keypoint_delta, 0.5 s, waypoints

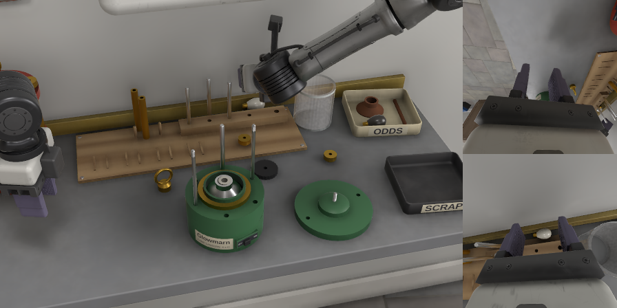R 54 691 1047, -17 53 83, 98 2 19, 61. L -295 655 661, 0 100 0, 8 0 100, 36. Base. Camera 786, 0 65 76, 100 0 0

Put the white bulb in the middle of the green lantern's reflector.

R490547510499487508499484510 L500500499 B500500500
